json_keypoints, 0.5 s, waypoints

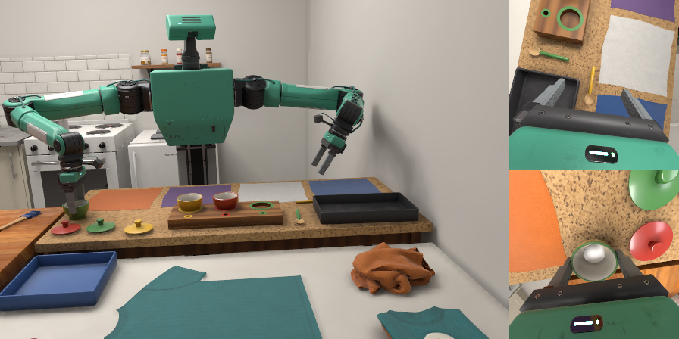R 457 -407 44, 0 0 -100, 100 -9 0, 81. L 492 406 130, -4 -50 -86, -100 10 -1, 110. Base. Camera 1919 -21 503, -96 14 -25, 15 99 -3
{"right": {"points": [457.2, -406.5, 163.7, 406.8, -402.2, 43.6, 507.9, -411.8, 43.8]}, "left": {"points": [497.2, 466.5, 233.6, 427.5, 412.4, 129.5, 556.9, 399.9, 130.5]}, "base": [0.0, 0.0, 0.000]}

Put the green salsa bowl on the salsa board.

{"right": {"points": [457.4, -402.5, 230.4, 409.4, -398.3, 110.3, 505.7, -407.4, 110.5]}, "base": [0.2, -0.3, 0.000]}
